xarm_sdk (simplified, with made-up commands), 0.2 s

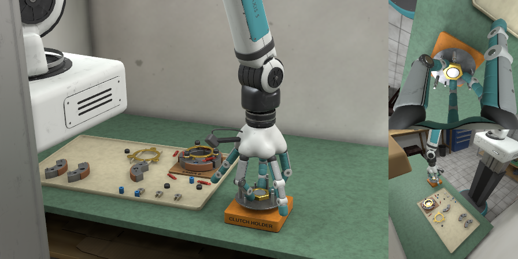R 526 -152 58, 0 0 -100, 96 -29 0, 37, tips 0 -26 145, 100 -32 140, 16 22 146, -15 21 146, -89 -29 145. Base. Camera -559 -677 667, 79 49 -37, 52 -85 -2
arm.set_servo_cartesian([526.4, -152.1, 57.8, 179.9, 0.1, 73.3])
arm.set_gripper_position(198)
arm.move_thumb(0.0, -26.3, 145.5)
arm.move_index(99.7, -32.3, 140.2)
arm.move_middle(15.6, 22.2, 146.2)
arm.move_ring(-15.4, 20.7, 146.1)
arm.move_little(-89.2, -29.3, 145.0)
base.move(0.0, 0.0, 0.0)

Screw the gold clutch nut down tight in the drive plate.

arm.set_servo_cartesian([525.9, -152.1, 58.0, 180.0, 0.1, 47.8])
arm.set_gripper_position(119)
arm.move_thumb(0.0, -20.3, 142.5)
arm.move_index(99.7, -32.3, 140.4)
arm.move_middle(10.4, 17.2, 143.2)
arm.move_ring(-11.4, 14.7, 143.1)
arm.move_little(-89.6, -29.6, 145.3)
